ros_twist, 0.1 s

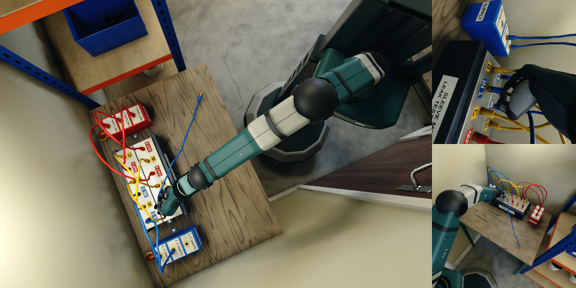R 679 -426 136, 13 -70 -70, 98 19 -1, 0, tips 19 40 104, 18 55 110, 7 44 63. Base. Camera 522 -269 1032, -11 -6 -99, -42 91 -1

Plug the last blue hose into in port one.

twist: {linear: {x: 0.000, y: 0.001, z: -0.060}, angular: {x: 0.00, y: 0.00, z: 0.00}}
gripper: {position: 0.000}
thumb: {thumb_x: 0.000, thumb_y: 0.000, thumb_z: 0.000}
index: {index_x: 0.000, index_y: 0.000, index_z: 0.000}
middle: {middle_x: 0.000, middle_y: 0.000, middle_z: 0.000}
cmd_vel: {linear: {x: 0.000, y: 0.000}, angular: {z: 0.00}}
